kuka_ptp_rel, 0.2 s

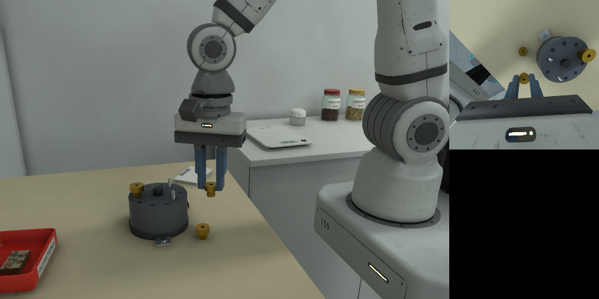R joints 9 6 135 0 39 -70, 399 -55 82, 0 0 -100, 87 -49 0, 21. Torso joints 484. Base. Camera 552 519 343, -28 -90 -32, -96 29 1

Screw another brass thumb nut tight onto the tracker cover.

PTP_REL {A1 1.24, A2 -2.28, A3 -5.12, A4 0.08, A5 7.37, A6 -23.84}
GRIP(11.5)
